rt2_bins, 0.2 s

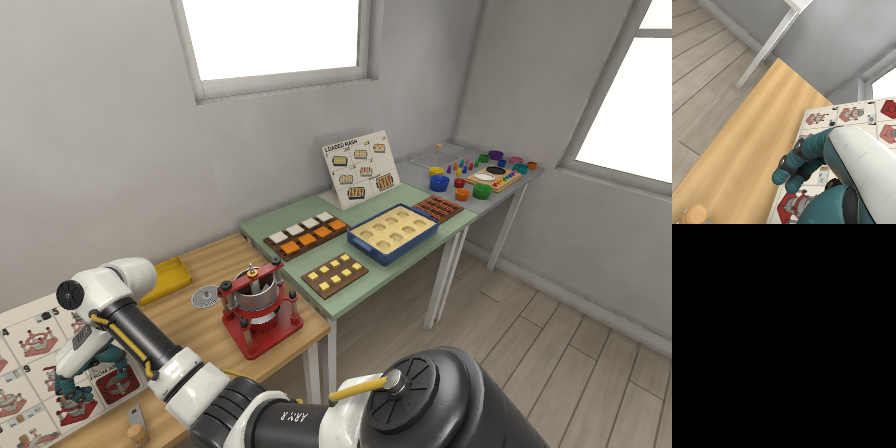R 568 -97 185, 2 2 -100, 31 95 2, 39, tips 15 19 124, 24 74 125, 7 74 125, -10 40 65, -21 39 58. Base. Camera 39 -78 747, 43 -71 -56, -86 -52 0

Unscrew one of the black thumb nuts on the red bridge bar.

0 133 111 167 128 127 97 150 128 128 128 128 128 128 128 128 128 128 128 128 128 127 128 128 128 128
